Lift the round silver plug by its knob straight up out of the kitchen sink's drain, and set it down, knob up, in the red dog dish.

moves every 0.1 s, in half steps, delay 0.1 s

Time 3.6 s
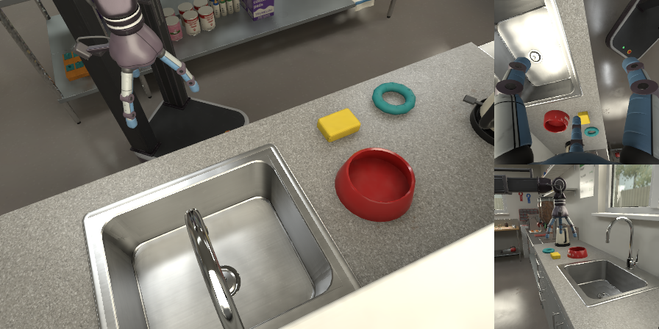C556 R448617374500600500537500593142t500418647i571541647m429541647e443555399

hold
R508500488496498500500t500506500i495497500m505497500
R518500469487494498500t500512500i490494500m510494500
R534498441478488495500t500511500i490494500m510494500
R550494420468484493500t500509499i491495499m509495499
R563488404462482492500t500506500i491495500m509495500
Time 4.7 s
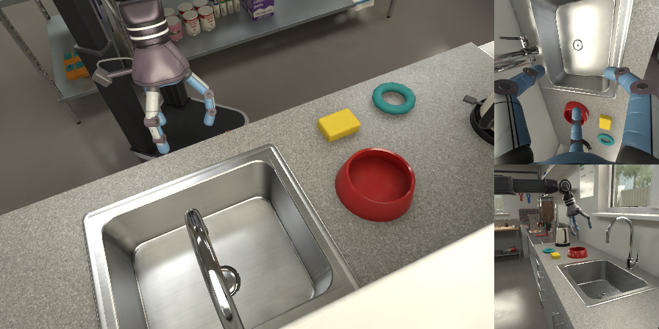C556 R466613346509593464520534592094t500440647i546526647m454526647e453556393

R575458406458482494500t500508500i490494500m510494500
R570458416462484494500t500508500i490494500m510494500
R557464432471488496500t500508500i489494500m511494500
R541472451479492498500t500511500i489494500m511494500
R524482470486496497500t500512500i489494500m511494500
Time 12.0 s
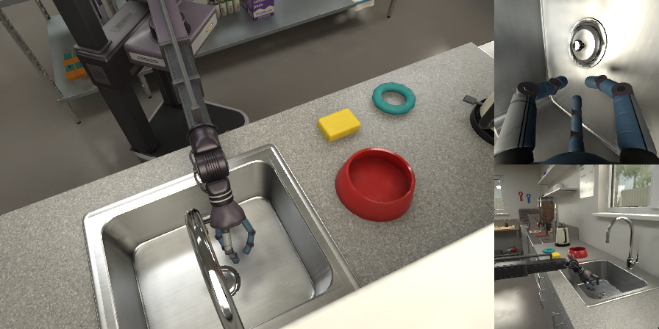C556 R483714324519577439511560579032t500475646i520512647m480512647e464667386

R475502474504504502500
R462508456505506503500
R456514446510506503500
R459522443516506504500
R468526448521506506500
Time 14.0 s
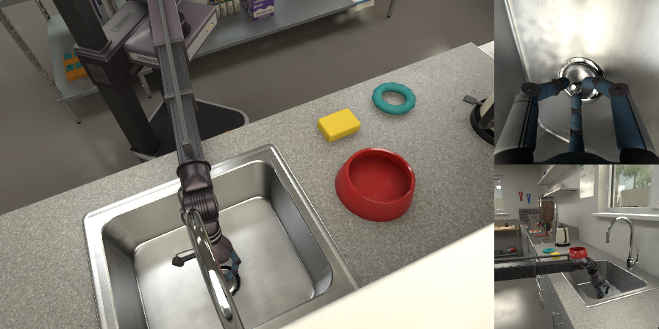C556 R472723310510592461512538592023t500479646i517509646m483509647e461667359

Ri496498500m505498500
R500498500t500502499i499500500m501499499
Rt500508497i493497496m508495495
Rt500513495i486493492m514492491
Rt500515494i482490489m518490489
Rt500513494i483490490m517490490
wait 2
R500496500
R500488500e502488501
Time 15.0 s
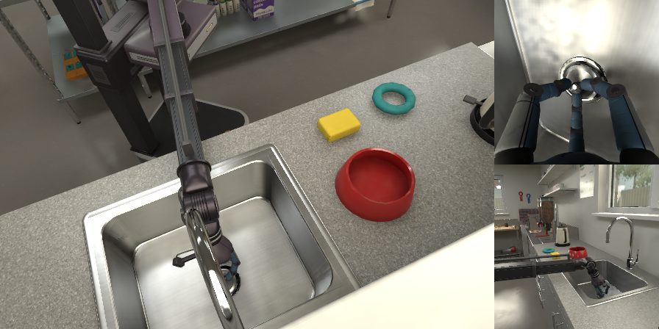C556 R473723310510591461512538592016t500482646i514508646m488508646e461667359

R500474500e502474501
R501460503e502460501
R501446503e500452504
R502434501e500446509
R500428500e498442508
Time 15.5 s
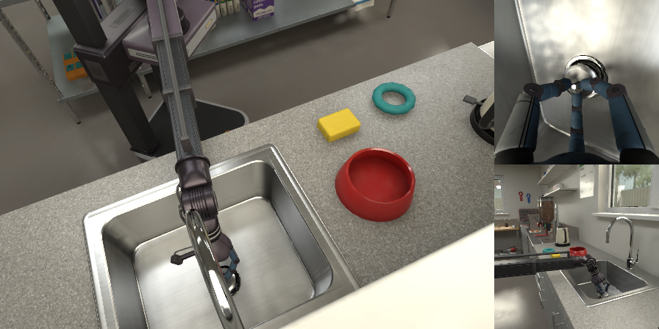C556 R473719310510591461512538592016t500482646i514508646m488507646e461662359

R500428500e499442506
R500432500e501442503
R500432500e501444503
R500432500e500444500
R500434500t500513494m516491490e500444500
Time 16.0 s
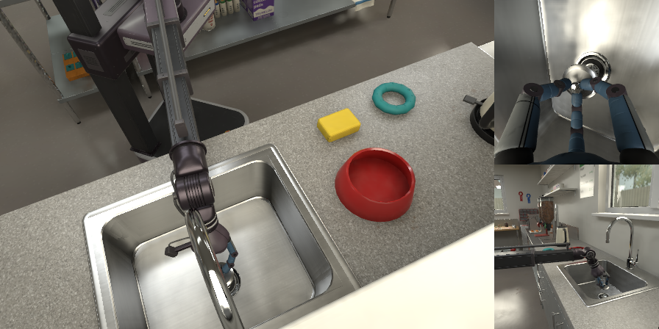C556 R473705310511591459512540591016t500482646i514508646m488507646e460649360

R500432500e500442500
R500432500e502442501
R500432500e502442501
R500432500e502442501
R500432500e502442501
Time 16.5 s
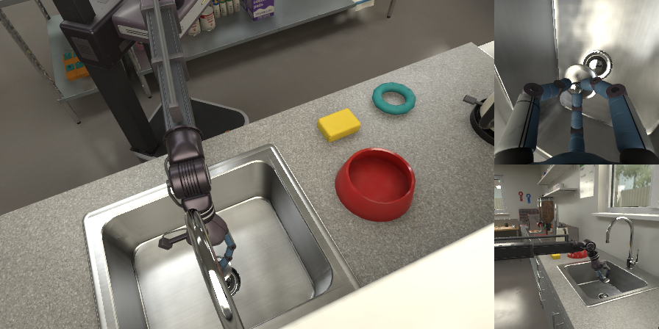C556 R473692310511591459512540591016t500482646i514508646m488508646e460637360

R500434500e500442500
R500442500e502442496
R500452500e504450493
R500470500e503468495
hold
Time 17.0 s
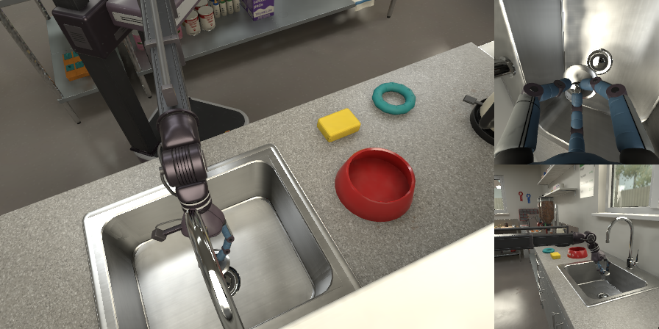C556 R473680310510591460512539591016t500482646i514508646m488508646e460624359

hold
hold
R524498506500498500500m516492491
R553496511497494501500
R590492521492490498500
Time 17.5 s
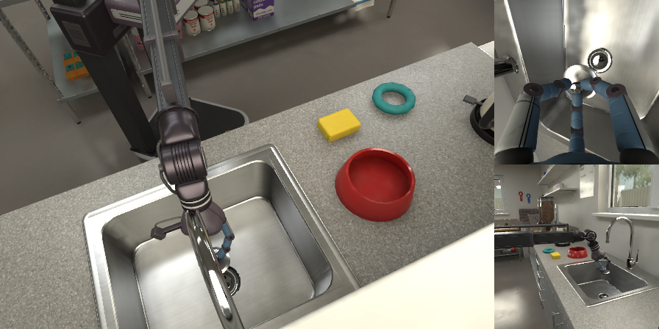C556 R474679311511591461511538592016t500482646i514508646m488508646e461623359

R612486528484486496500
R625478537478484491500
R628470540471484490500
R626464544469484486500
R623458545467484485500
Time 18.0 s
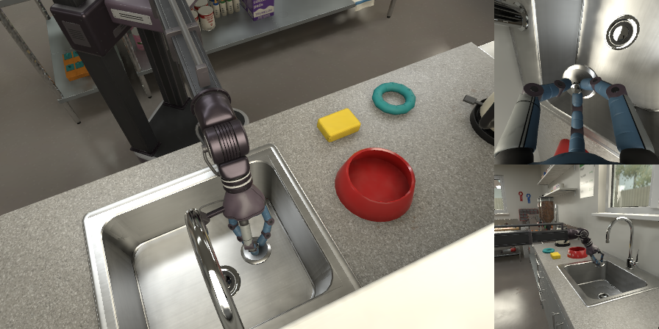C556 R499675317518585450504550587016t500482646i514508646m489508646e477622369

R619454548467484485500
R619450549465484485500
R619448554468484484500
R618450556471484483500
R616454559474484485500
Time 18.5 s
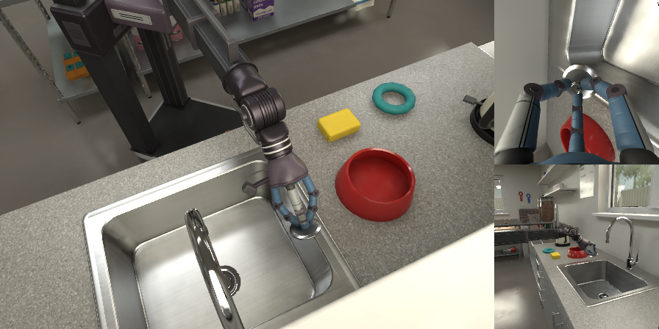C556 R524664326533568435501569572016t500482646i514508646m489508646e491622387

R615460561478484486500
R618470564485482490500
R618480567490482493500
R617490569495482497500
R616496573498484499500
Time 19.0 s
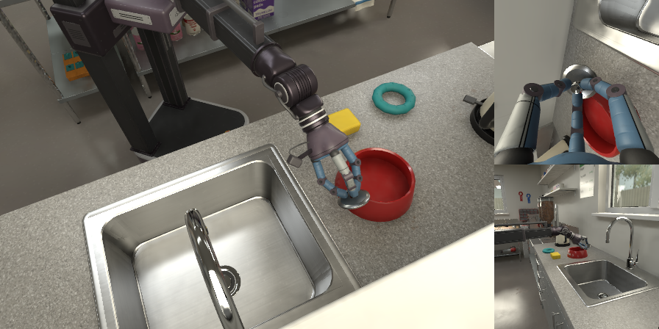C556 R550657339546556432499577563016t500482646i514508646m489508646e506622401

R605498572500484500500
R592500565500486500500
R568500551500490500500
R549500536500492500500i482491490m515491491
R528500521
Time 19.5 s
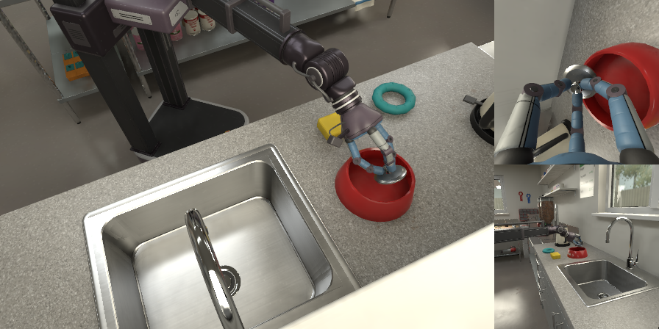C556 R570657353553556436493578562016t500482646i514508646m489508646e521622411

hold
hold
hold
R502520496510500507500
R504542493519500516500
R505560491530500524500
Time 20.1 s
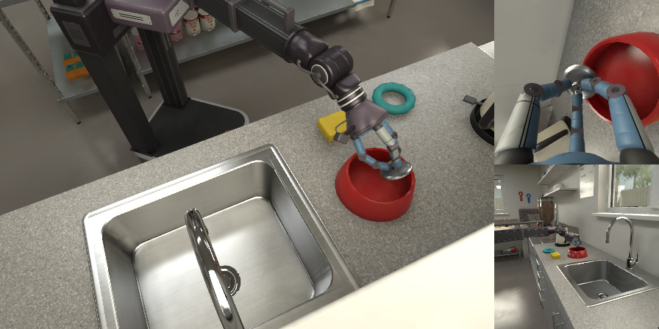C556 R572657355553557438491577563016t500483646i514508646m488508646e523622412

R505568491535500529500
R503568495536500530500
R503562495536500532500
R504554497532500530500
R502542496529500526500
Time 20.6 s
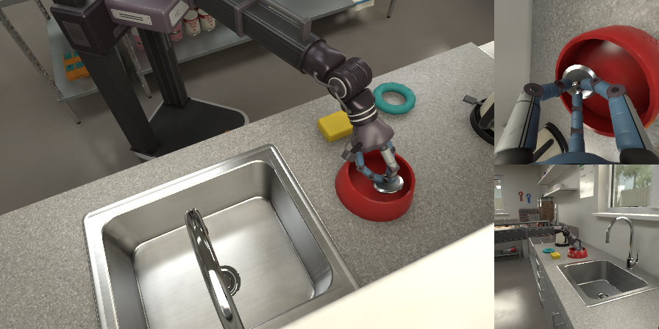C556 R573671354540579454478557579016t500483646i514508646m488508646e532623401

R503532499525500522500
R501522498520500517500
R501514498512500511500
R500508500508500506500
hold
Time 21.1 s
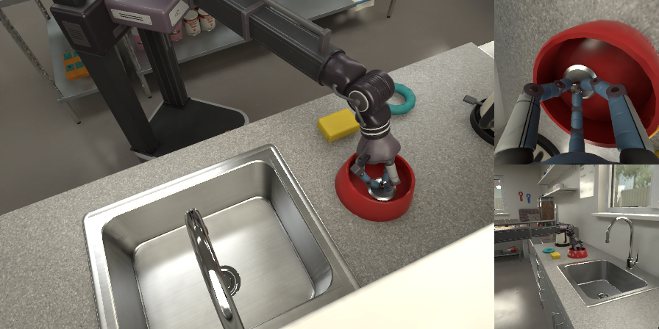C556 R573678354527591468470539587016t500482646i513508646m488508646e540622392

Rt500514493i483491490m515493491
R500500500
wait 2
Rt500507497i491495496m508496496
Rt500499500i500499500m500499500
R501498498498500499500i501500500m499500500
R501498498496500498500t500499500i501501500m499501500
R501496498495500497500t500499500i502501500m499501500
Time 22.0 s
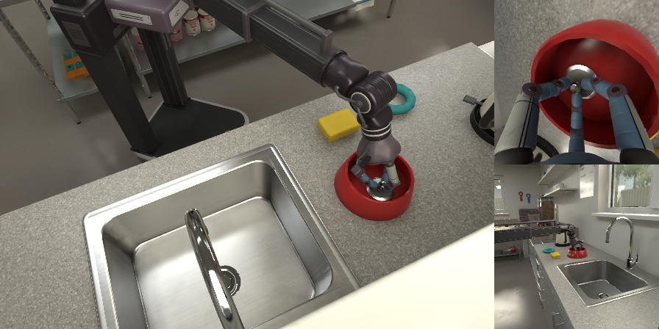C556 R573679354526592470470537588019t500480646i515509646m487508646e541622391

R500494500494500495500t500498500i502501500m498502500
R499488502489500490500t500497500i502501500
R499480502485500486500t500499500i502501500m497502500
R498468504477500479500i502501500m496502500
R495458506471500474500t500499500i503502500m495502500
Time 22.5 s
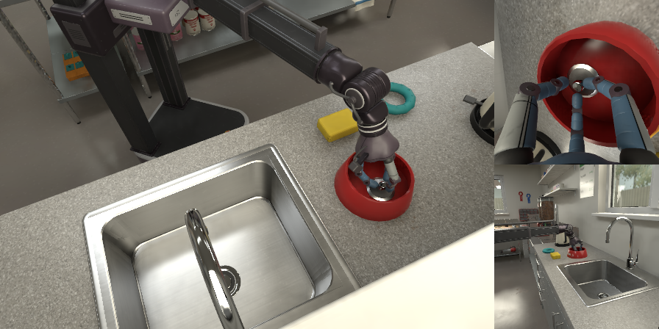C556 R573676354531588464472545585025t500478646i517510646m484511646e538623394

R490448511467500472500t500493500i508504500m491504500
R483442520465500471500t500491500i509505500m491504500
R466442541469500473500
R445446564472500477500t500498500i502501500m498501500
R428460584480500483500t500495500i505503500m495503500
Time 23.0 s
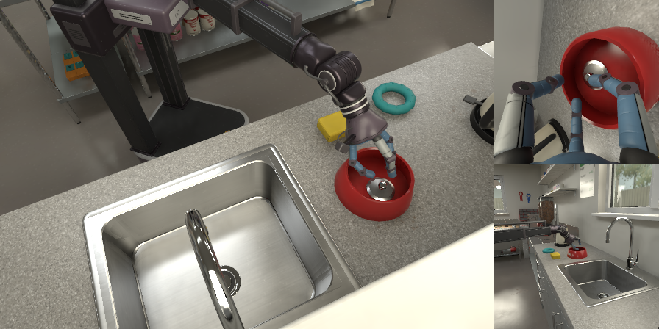C556 R570665357547569445484568572045t500469646i526515646m474515646e527622408

R419474593488500489500t500490500i509505500m491505500
R419488593t500487500i512507500m488507500
R424494587t500490500
R436498573
R451500556500500500500
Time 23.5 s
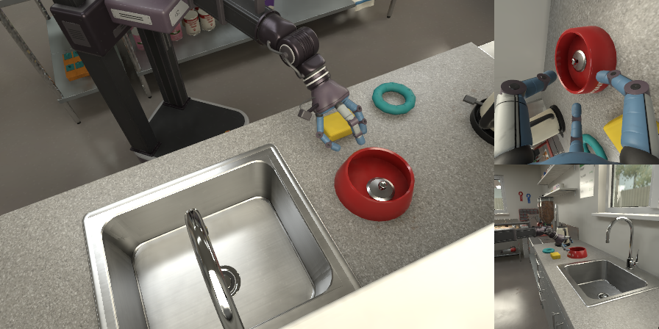C556 R554660376551562440488574566071t500456646i537522646m463522646e507622430

R471502535
hold
hold
hold
R500500500
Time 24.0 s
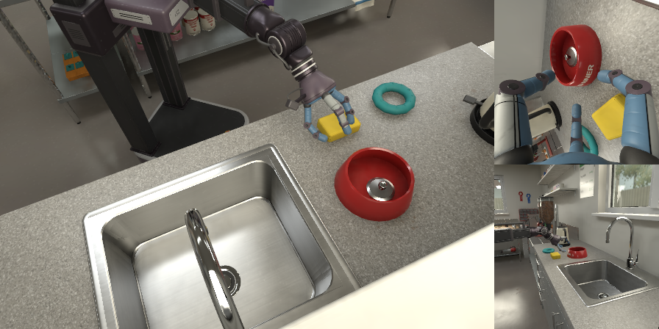C556 R549660382551562440488574567073t500455646i539522646m461522646e501622438

hold
hold
hold
hold
hold
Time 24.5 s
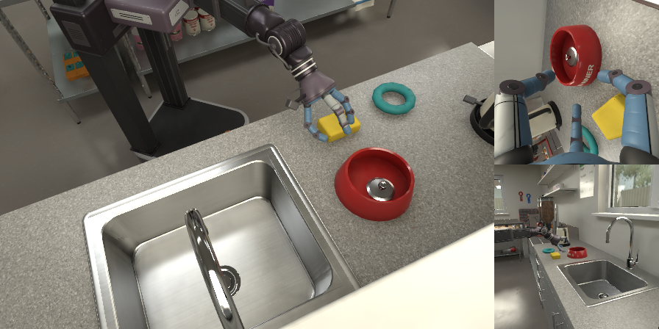C556 R549660382551562440488574566073t500455646i539522646m461522646e501622438

done
